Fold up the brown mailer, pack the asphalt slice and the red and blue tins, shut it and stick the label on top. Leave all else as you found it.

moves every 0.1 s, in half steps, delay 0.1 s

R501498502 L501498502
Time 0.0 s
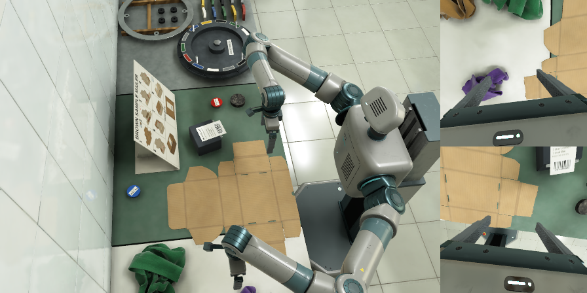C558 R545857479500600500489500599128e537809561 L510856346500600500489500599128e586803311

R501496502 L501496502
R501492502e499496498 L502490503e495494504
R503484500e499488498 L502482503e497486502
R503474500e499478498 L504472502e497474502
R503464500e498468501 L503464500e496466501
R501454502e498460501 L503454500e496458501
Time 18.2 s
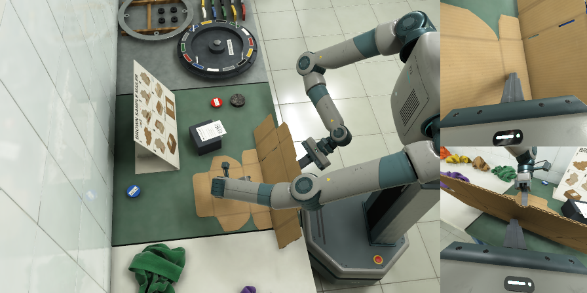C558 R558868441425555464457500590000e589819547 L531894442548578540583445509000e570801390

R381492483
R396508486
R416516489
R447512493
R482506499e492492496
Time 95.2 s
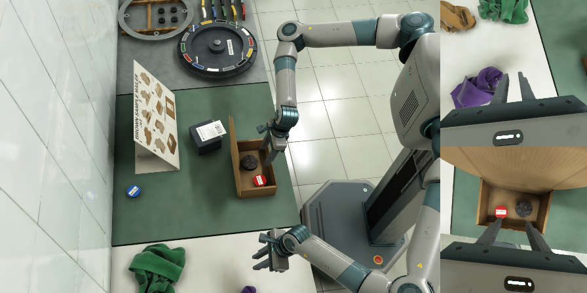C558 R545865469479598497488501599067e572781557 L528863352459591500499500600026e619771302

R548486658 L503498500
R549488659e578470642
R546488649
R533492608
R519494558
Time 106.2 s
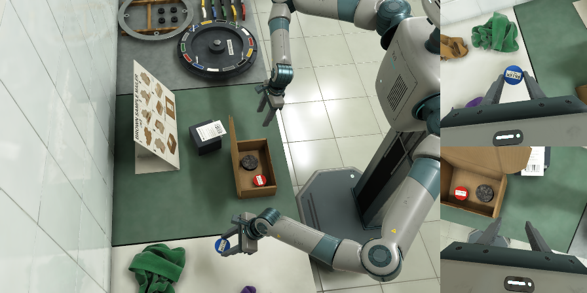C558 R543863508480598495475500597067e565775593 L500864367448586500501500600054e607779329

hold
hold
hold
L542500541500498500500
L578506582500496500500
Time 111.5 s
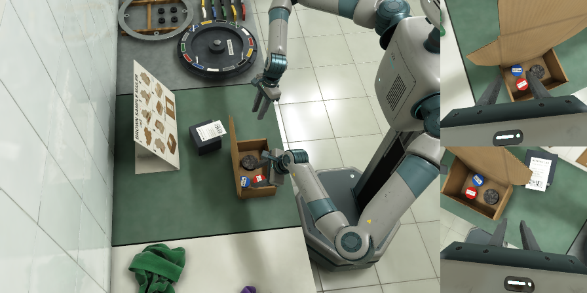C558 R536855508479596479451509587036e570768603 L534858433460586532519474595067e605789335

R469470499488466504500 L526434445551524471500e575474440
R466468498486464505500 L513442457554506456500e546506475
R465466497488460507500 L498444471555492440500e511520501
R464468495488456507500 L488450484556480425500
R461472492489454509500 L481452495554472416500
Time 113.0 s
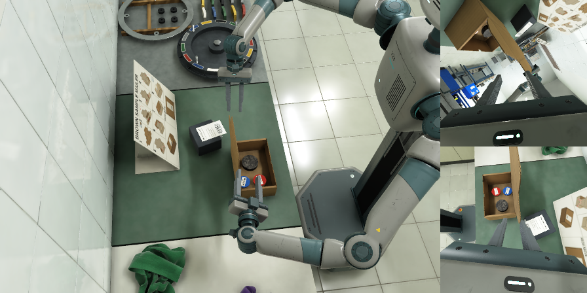C558 R511842503503587450400506506036e565765597 L521831424501514599405470505067e604806346

R477492490496470508500 L469480499529474442500e521560534
hold
hold
hold
R501498502500500500500
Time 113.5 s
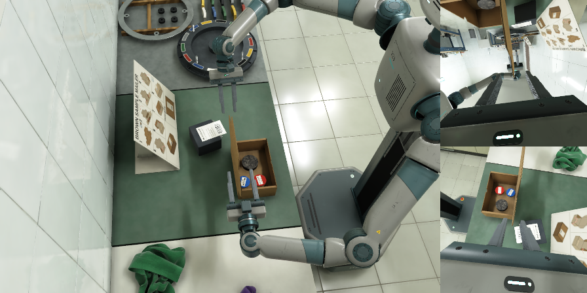C558 R507841501508586449401502489036e563766593 L516828423489500599401503489067e607813349

R501498502
hold
L503498500500500500468
R504514492 L501498517498498501500
R504534479501500502500 L499498541
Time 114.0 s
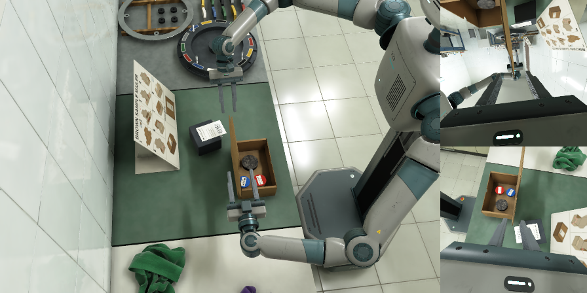C558 R507841501508586449401503489036e563766593 L516828423489500599401503489062e607813349

R506558468 L494498568
R507570460 L492498582500500503500
R506558468 L492498569
R506534478 L497498542
hold
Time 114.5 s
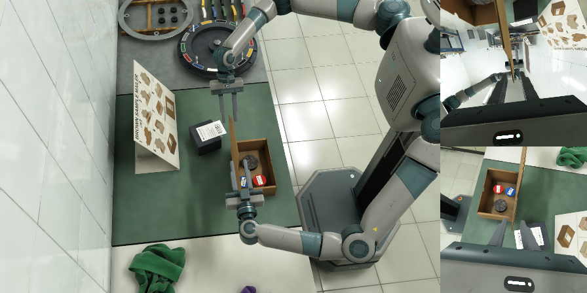C558 R508853495508586449401502488036e561773588 L514828436488500599401501488035e605816354

hold
hold
hold
R501498502498500501464 L502498499500500500465
hold
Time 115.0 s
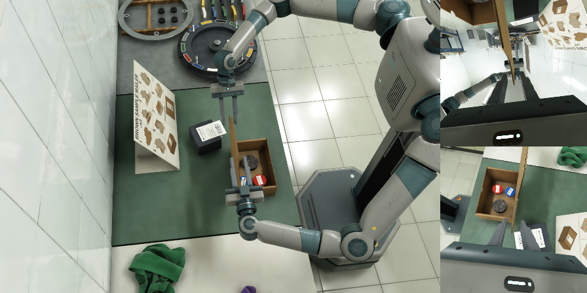C558 R508854494508586449401502489035e561773588 L514828437488500599401501488035e605816354

hold
R503498500500500500500
hold
hold
L507498502499498511500
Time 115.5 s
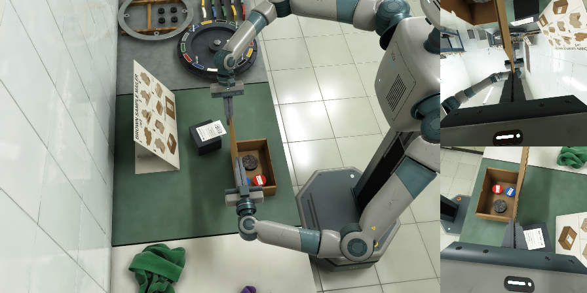C558 R508854494508586449401502488002e561773588 L514828437489500599401501489002e605816354

L524500505494498548500
L539506505490498586500
L548512506487498611500e546538505
L548520506484498621500
L542528506485500625500
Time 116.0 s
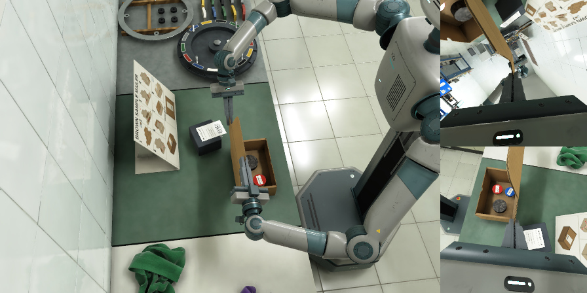C558 R508854494507586449401501488002e561773588 L521829438488500599415449490002e613822354

L535536506483500626500
L528542504483500626500
L520544503483500626500e516540541
L511546501485500625500e508536544
L503548500485500625500e498530547
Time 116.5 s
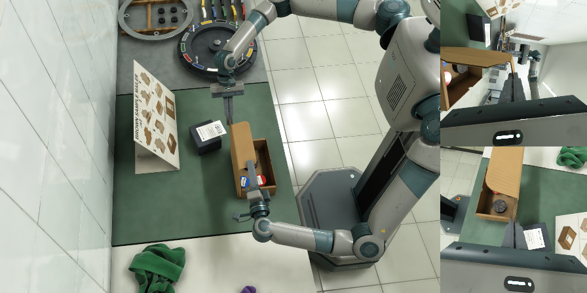C558 R508854494507586449401501489002e561773588 L526838439488500599487401499002e619831361

L494546499485500625500
L487544500483498626500
L479540499483498626500
L476534498485498615500
L484520499490498579500
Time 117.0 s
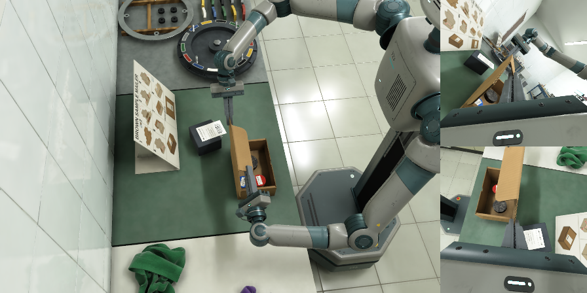C558 R508854494507586449401501489002e561773588 L523847438488500599569428508002e616835371

L496504501496498528500
L514486502505498464500e509496483
L525470503511500416500
L528458504516500387500
L524452502518500378500
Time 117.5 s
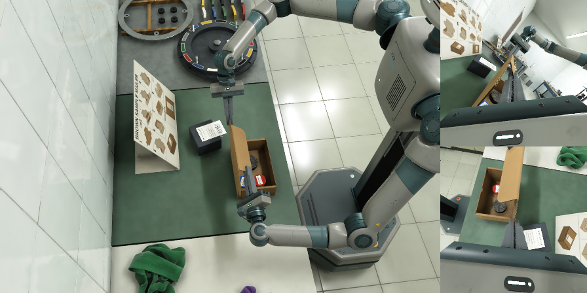C558 R508854494507586449401501488002e561773588 L525845439487501599551414507002e618835368

L516448501518500375500
L508452501516500387500e496472458
L503466500512500423500
hold
L503492500503500488500
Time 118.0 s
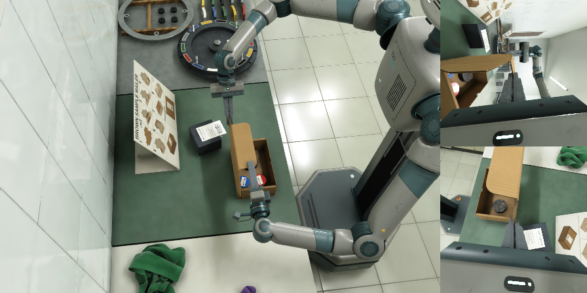C558 R508854494507586449401502489002e561773588 L526838439488501599484401499002e619831360

hold
hold
L503498500501500502532
hold
hold
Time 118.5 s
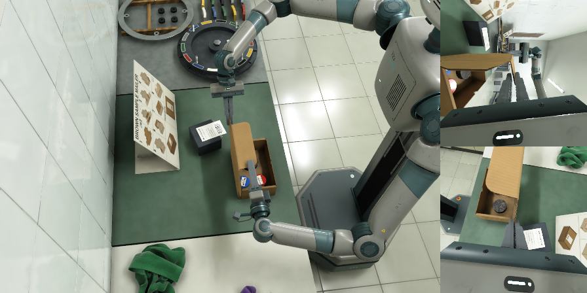C558 R508854494507586449401502488002e561773588 L526837439488500599483402498034e619831360

L503498500500500500500
L503498498
L505496474501500494500
L510492437502500486500
L510490417490510500500
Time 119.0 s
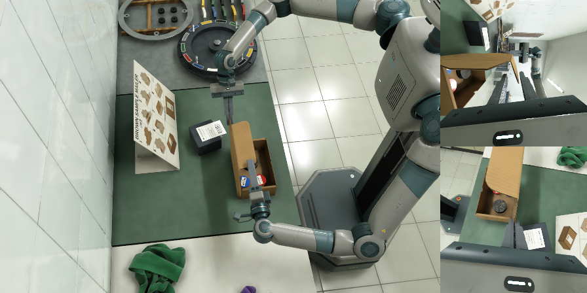C558 R508854494507586449401502488002e561773588 L526837437488500599481402498034e619831360

L508492421475526529500
R502498499 L501494442461540558500
L498500461453548574500
L492502470449552582500
L492504473449552585500
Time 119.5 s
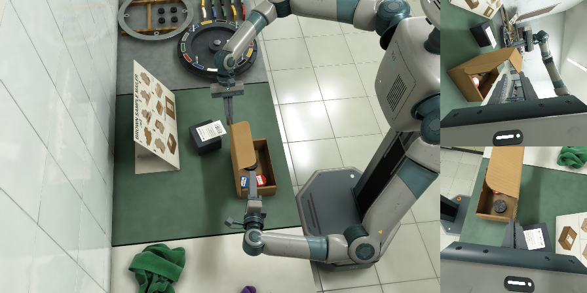C558 R508854494508586449401502488002e561773587 L527837423508524597518404523034e607818354

L489502473449552585500e434428490
L488502471449552585500
L484502469447552586500
L480502467447552586500
L478502469449550585500
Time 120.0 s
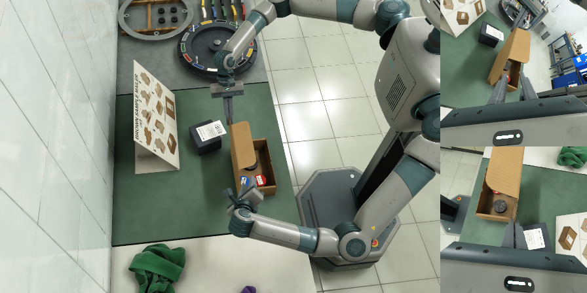C558 R508854494508586449401502488002e561773588 L523838417513564575578446532034e598805351

L475502471451550581500
L479508479458544570500
L480514490467534556500
L486534508480522536500
L492552526489510519500
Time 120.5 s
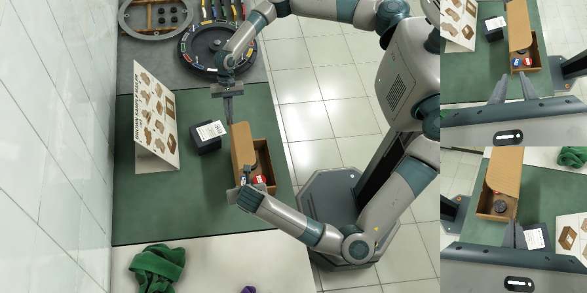C558 R508854494508586449401502488002e561773588 L518840413496585552599497514034e599802347

L496568541
L497572545
L497556535
hold
hold
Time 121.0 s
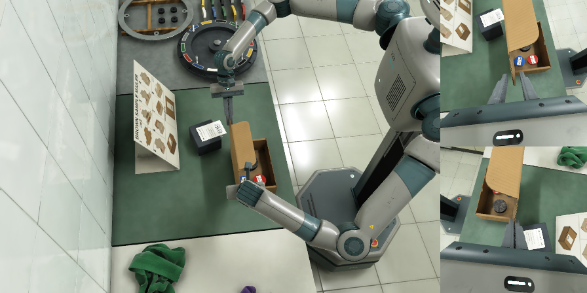C558 R508854494508586449401502488002e561773587 L517853420494586551599499512034e599808352

hold
hold
L503498500501500502466
hold
hold
hold
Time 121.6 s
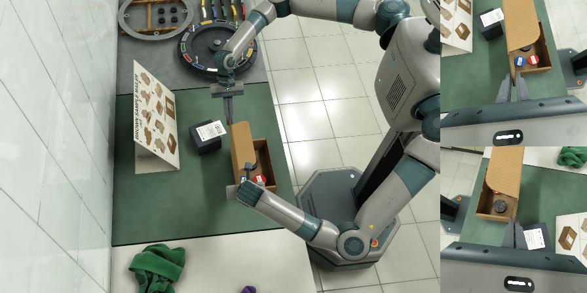C558 R508854494507586449401502488002e561773588 L517853420494586551599500513002e599808352

hold
hold
R506498501500508500500 L504498502498492501500
R514498502501530502500e509484521 L511498504498470501500
R523498500501554502500 L520498507500446503500
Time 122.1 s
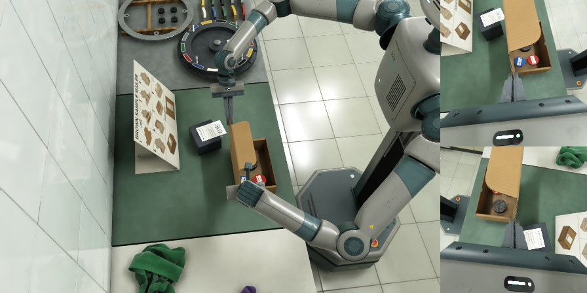C558 R508854494506586449400501491002e561773588 L517853420493586551599499515002e599808352

R530498497501566502500 L526498511500434503500
R534498494501568502500e519490531 L527498512498430501500
R531500491502568499500e520518523 L523498513500432500500
R529500488500568497500e522556509 L519500515500430500500
R525500486500570497500e524584499 L519500518500430500500
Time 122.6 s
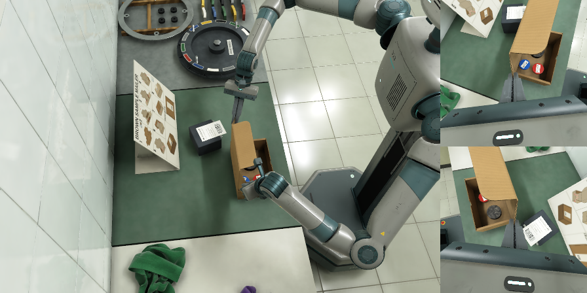C558 R513853494481586452407499536002e566770597 L522853422470586542582501557002e610814348

R523500485502570499500e516584485 L519498521500428500500
R521500481502572499500 L517500522500428500500
R519500478500576500500 L517500525500424500500
R519500475500580500500 L513500527500420500500
R518500474498582501500 L512500529501418502500
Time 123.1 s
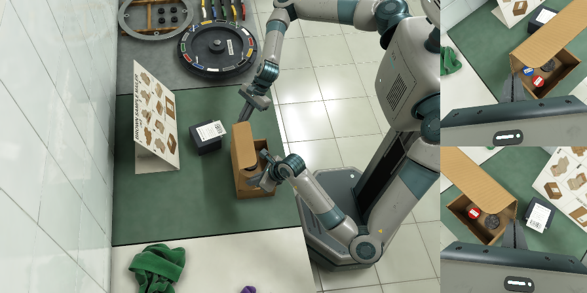C558 R518853490457585471443499582002e568788591 L525853427451585518535501594002e614826358

R518502474498578504500 L512502529502424506500
R519504478496568508500e484562414 L513504527502432509500
R524510482495556519500e497564427 L518510524500442520500
R533518487491546534500e519576445 L529520521500454536500
R542528493488532550500e542590463 L539530515499466551500
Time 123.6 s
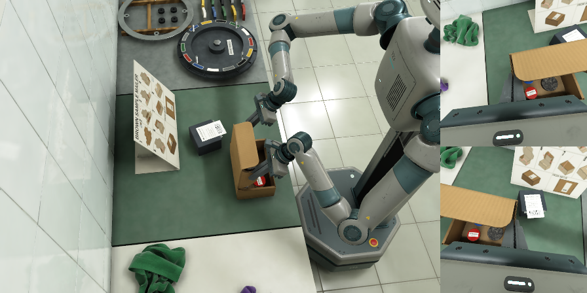C558 R522855486439579493488500599002e566802575 L528855432439579492487500599002e615838376

R547538499487518563500e561596484 L549538511496482564500
R548544503490506569500e572592498 L549546505492494569500
R546550508492498572500e575586503 L547550502489502571500
R543554510495494572500e576580500 L541554501485506572500e623520474
R536560510498494572500e571574488 L537560499482508572500e591510481
